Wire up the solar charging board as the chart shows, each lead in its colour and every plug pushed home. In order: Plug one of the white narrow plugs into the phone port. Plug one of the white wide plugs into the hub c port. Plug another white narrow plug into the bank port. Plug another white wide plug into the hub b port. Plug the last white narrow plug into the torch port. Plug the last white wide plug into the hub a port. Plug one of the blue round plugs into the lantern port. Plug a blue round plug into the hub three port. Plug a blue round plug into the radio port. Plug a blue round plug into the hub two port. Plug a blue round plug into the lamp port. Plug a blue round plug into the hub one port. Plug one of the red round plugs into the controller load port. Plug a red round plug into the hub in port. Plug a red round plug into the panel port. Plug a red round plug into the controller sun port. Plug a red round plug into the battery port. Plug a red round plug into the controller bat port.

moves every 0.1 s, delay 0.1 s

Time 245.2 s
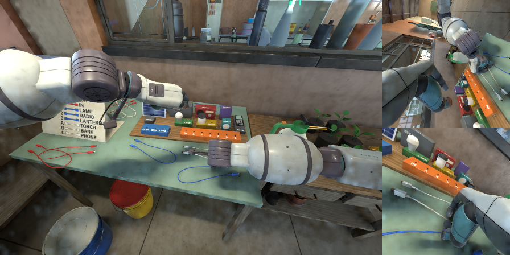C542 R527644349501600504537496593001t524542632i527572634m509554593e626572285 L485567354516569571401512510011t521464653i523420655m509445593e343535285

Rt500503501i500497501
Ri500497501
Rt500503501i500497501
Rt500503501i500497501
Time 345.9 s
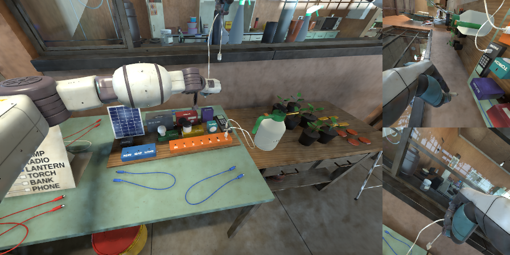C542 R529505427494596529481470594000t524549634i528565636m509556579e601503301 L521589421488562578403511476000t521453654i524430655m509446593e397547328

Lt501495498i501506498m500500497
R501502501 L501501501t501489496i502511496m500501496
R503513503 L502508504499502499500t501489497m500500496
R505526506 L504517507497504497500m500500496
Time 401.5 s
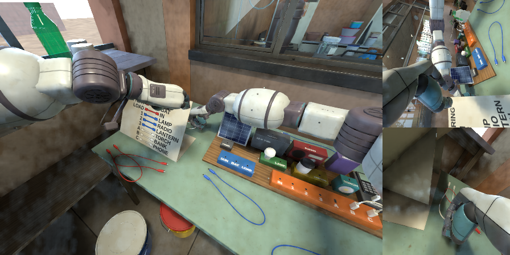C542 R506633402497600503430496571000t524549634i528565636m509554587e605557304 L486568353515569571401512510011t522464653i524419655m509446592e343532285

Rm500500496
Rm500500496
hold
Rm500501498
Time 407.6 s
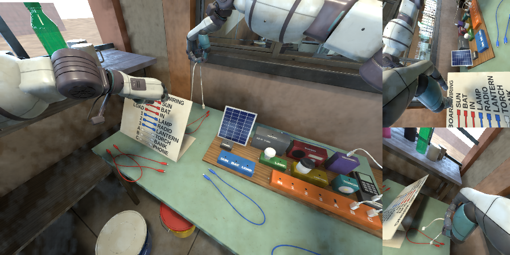C542 R507547410500600501429500571000t524549634i528565636m509556579e596515307 L463568366499569572402513487011t522464653i524419655m509446592e337535275

R523494462e538494478 L461500523501488500500e494499486
R521494460499500500500 L465500520501489501500
R519494460 L469499518501490501500
R517496461 L473500517500491500500
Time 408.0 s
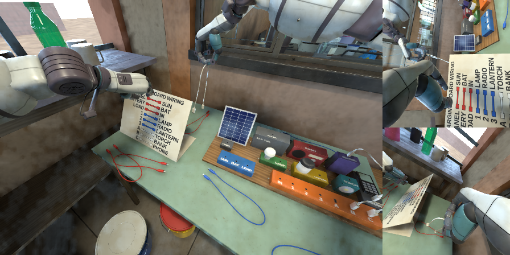C542 R515544394500600501430499571000t524549634i528565636m509556579e611513298 L447568376488569572405513471011t522464653i524419655m509446592e334535269

R515496464 L478500515500493500500
R513496466e524497480 L482500511500494500500
R508496470e519496483 L489500506
R504497474e514497487
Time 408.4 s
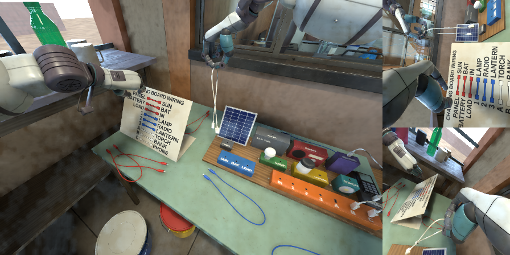C542 R521543378500600501430500571000t524549634i528565636m509556579e625513287 L438568382481569570408513462011t522464653i524419655m509446592e333536267

R501498479e509497491
R500500483
R499499486
R499499489
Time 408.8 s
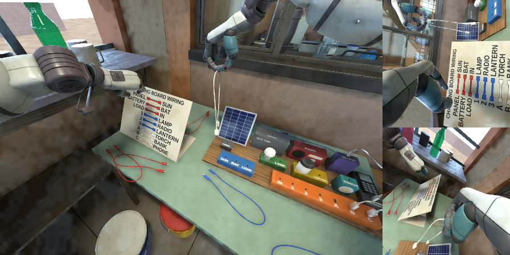C542 R522543371500600500429500571000t524549634i528565636m509556579e628512284 L438568382481569570408513462011t522464653i524419655m509446592e333536267

R499499493
hold
hold
hold
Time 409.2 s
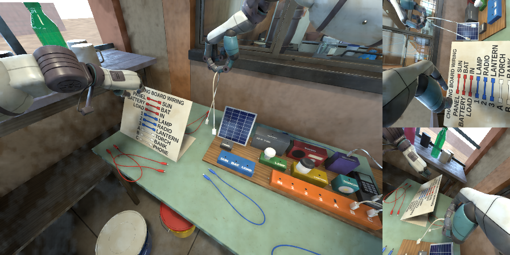C542 R521542369500600500429500571000t524549634i528565636m509556579e629512283 L438568382481569570408513462011t522464653i524419655m509446592e333536267

hold
hold
hold
hold
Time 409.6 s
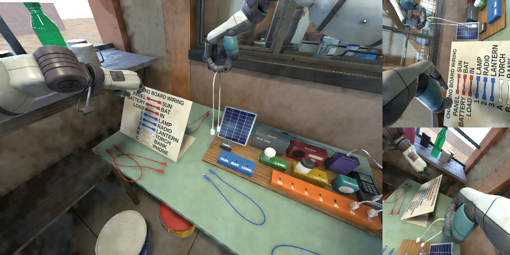C542 R521542369500600500429500571000t524549634i528565636m509556579e629512283 L438568382481569570408513462011t522464653i524419655m509446592e333536267

L499500500
B498499499
B493494493
B486488485
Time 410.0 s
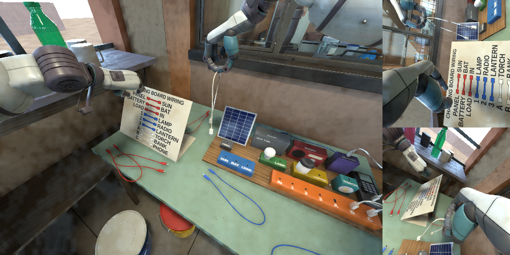C542 R521542369500600500429500571000t524549634i528565636m509556579e629512283 L438568381481569570408513462011t522464653i524419655m509446592e333536266

B478481476
B470476468
B463471462
B459468457
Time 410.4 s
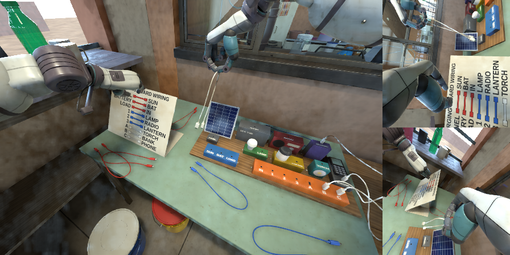C542 R521543369501600500429501571000t524549634i528565636m509556579e626512287 L438568382481569570408513462011t522464653i524419655m509446592e330536266

L500499498 B456466455
B455465453
B456465453
B458466455
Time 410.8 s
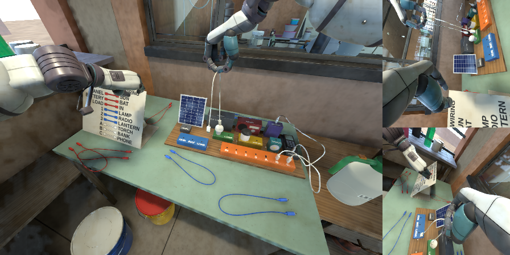C542 R521542369500600500429500571000t524549634i528565636m509556579e629512283 L438568382481569570408513462011t522464653i524419655m509446592e333536267

B461469459
B465473464
B472478470
B479483477
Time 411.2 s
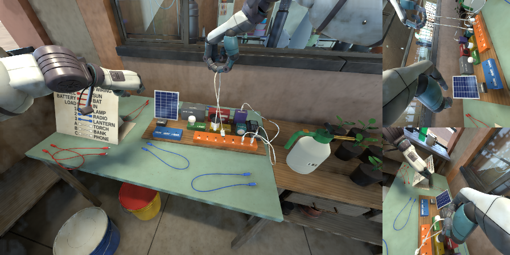C542 R521542369500600500429500571000t524549634i528565636m509556579e626512287 L438568382480569570408513462011t522464653i524419655m509446592e330536267

B487489486
hold
R498501503
hold
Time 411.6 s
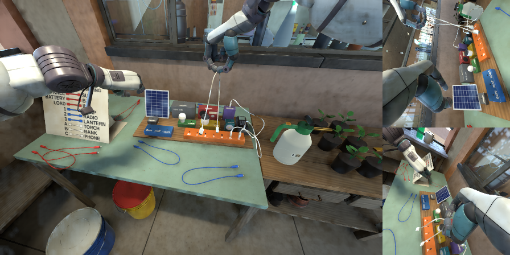C542 R521542369500600500429500571000t524549634i528565636m509556579e628512284 L438567382480568570408513462011t522464653i524419655m509446592e332536267

hold
hold
hold
hold
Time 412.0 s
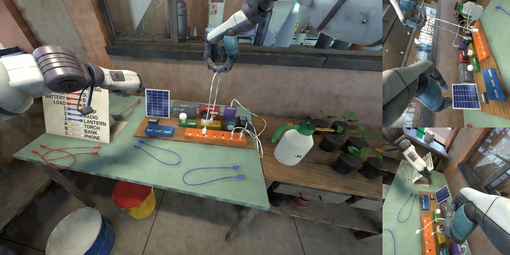C542 R521542369500600500429500571000t524549634i528565636m509556579e629512283 L438568382481569570408513462011t522464653i524419655m509446592e333536267

hold
hold
hold
hold
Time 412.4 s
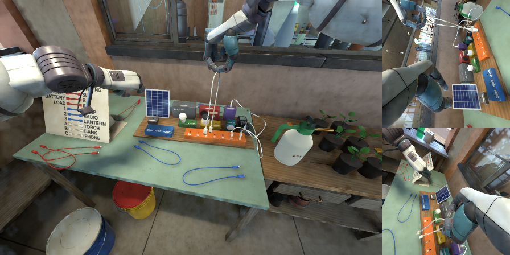C542 R521542369500600500429500571000t524549634i528565636m509556579e629512283 L438568382481569570408513462011t522464653i524419655m509446592e333536267

hold
R494502500
R486504501
R479506501
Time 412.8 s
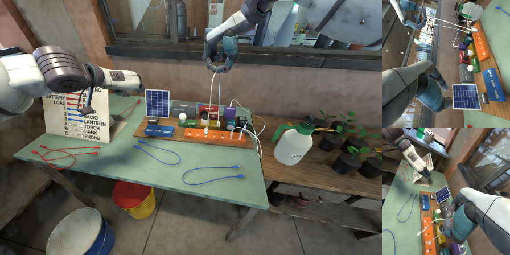C542 R520543369500600500429500571000t524549634i528565636m509556579e628512284 L438568382481569570408513462011t522464653i524419655m509446592e332536267

R476507501500499500500
R473508501500497500500e486499512
R472508501500496500500
R467511501500495500500
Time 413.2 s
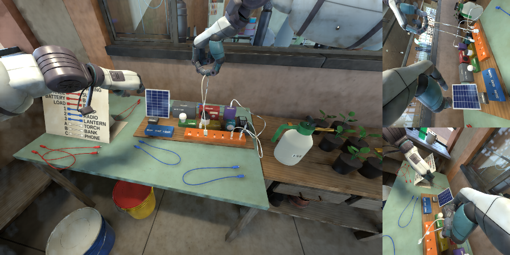C542 R510546369500600500428501569000t524549634i528565636m509556579e623512289 L438568382481569570408513462011t522464653i524419655m509446592e333536267

R463516502500495500500
R462524502501494500500e477509519
R466529501501493501500e481511516
R474533498500492501500
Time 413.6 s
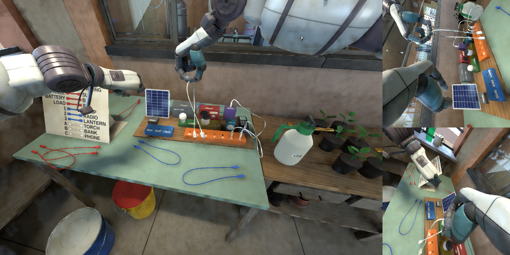C542 R494555370501600500421501562000t524549634i528565636m509556579e613515298 L438568381481569570408513462011t522464653i524419655m509446592e333536267

R483532497500491501500
R490534496500490500500
R494533496500489500500e498522505
R501537495500489501500e504524501
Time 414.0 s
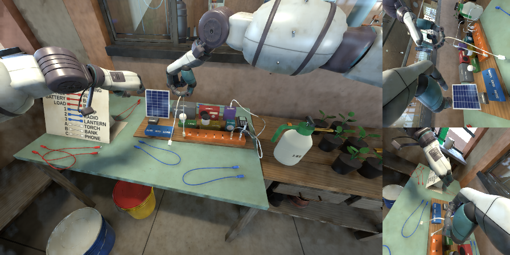C542 R488567369501600500415501552000t524549634i528565636m509556579e610522301 L438568382481569570408513462011t522464653i524419655m509446592e333536267

R509541494500490501500e510527497
R521543492500491501500e518529491
R531542490500492500500e525529485
R537542489500493500500e527528482
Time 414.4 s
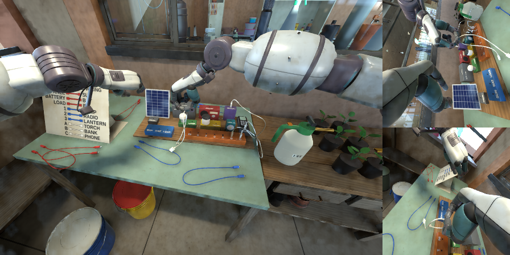C542 R493583366500600500408500540000t524549634i528565636m509556579e614532300 L438568382481569570408513462011t522464653i524419655m509446592e333536267

R539540489500494500500e528525479
R539539489499495500500e528523477
R540538489499495500500e527522476
R540539489499496500500e526521475
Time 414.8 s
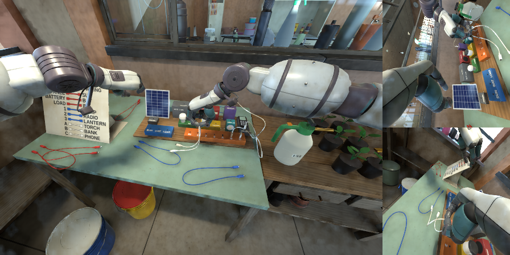C542 R509600362500600500405500532000t524549634i528565636m509556579e625543291 L438568382481569570408513462011t522464653i524419655m509446592e333536267

R539538490500497500500e524519475
R537538490e521518476
R535538490e519517477
R532536491e517515478
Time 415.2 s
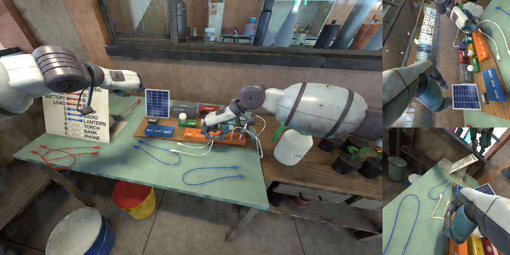C542 R525615358500600501404500529000t524549634i528565636m509556579e635551281 L438568382481569570408513462011t522464653i524419655m509446592e333536267

R530535492e514514480
R527532493
R524531494
R520526495
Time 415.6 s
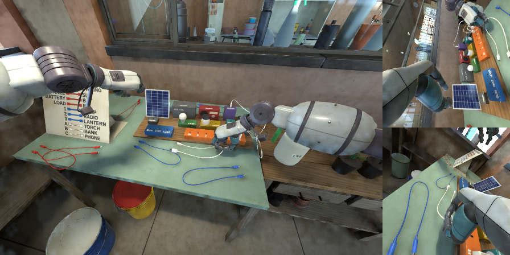C542 R537629354500600500404500529000t524549634i528565636m509556579e641557272 L438568382481569570408513462011t522464653i524419655m509446592e333536267

R516521496
R512518497
R509516498
R507513499e501502498
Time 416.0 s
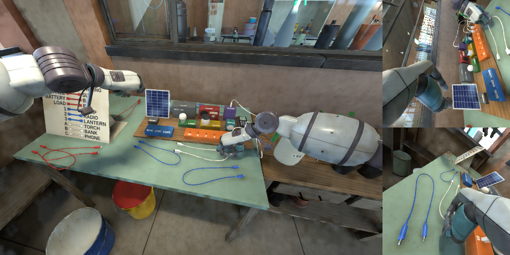C542 R543638353500600500404500529000t524549634i528565636m509556579e644562267 L438568382481569570408513462011t522464653i524419655m509446592e333536267

R506510499
R504505500
hold
R500500500
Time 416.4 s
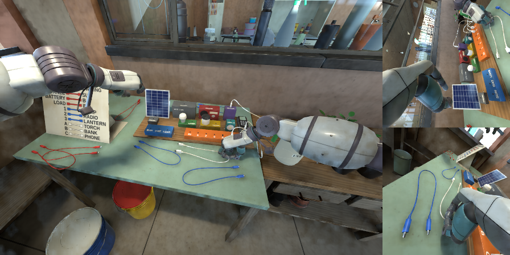C542 R545642352500600500404500529000t524549634i528565636m509556579e644563266 L438568382481569570408513462011t522464653i524419655m509446592e333536267

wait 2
Rt500501498i500500498m500499503
R499500500499499500500t500493499i499509499m500498509
Rt500487500i498515499m500499508
hold
